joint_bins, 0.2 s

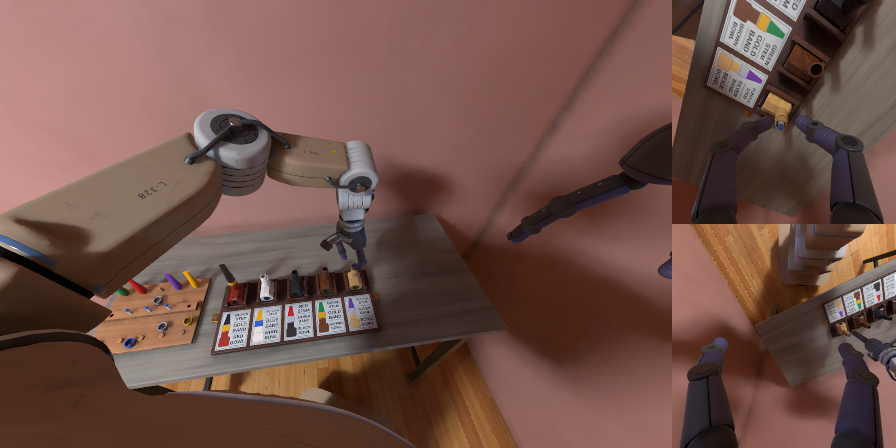R joints 151 18 -121 100 -72 55 75, 345 -196 448, 0 1 -100, 0 100 1, 126, tips 0 -74 146, 0 74 147. L joints 93 1 -114 64 -69 14 34, 453 118 131, 0 -1 -100, 50 87 -1, 26, tips 0 22 146, 0 -21 147. Torso joints 640. Base. Head 20 45. Camera 93 25 651, 66 24 -71, 34 -94 0

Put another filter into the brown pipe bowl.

129 128 127 127 127 129 127 255 128 128 128 128 128 128 136 163 135 190 126 110 157 53 128 128 128 128 128 128 126 128 128 128 128 128
